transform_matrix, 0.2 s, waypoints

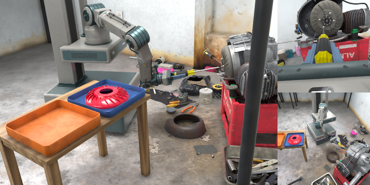R 565 -11 332, 97 13 19, 14 -99 -6, 31. Base. Camera 746 -1589 952, -25 87 -42, 97 25 -6
matrix: -0.177 0.139 0.974 0.565 -0.082 -0.989 0.126 -0.011 0.981 -0.057 0.186 0.332; gripper: 0.031
base: 0.000 0.000 0.000

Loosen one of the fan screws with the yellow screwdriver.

matrix: -0.215 0.039 0.976 0.566 0.410 -0.903 0.127 -0.013 0.886 0.428 0.178 0.335; gripper: 0.021
